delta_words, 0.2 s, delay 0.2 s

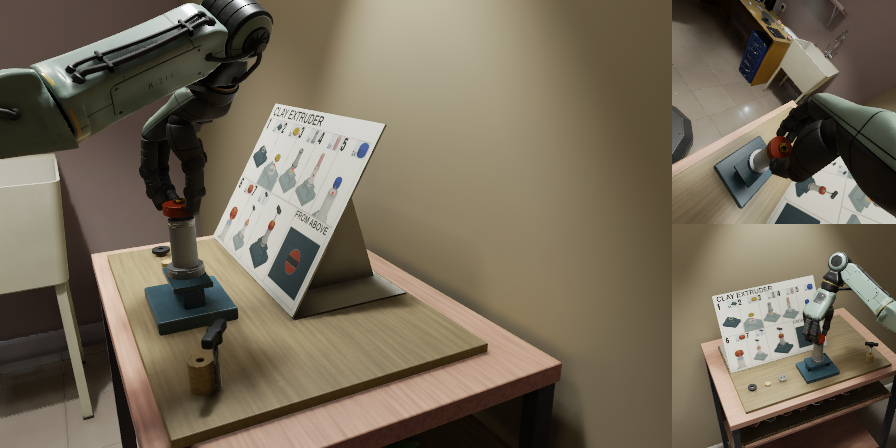R -224 192 762, 0 100 0, -76 0 65, 39, tips 20 28 149, 31 85 150, 8 87 150, -13 51 67. Camera 376, 0 29 96, 100 1 0

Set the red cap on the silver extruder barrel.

R down 10 close 15t500509498i499496499m500495498r500500500
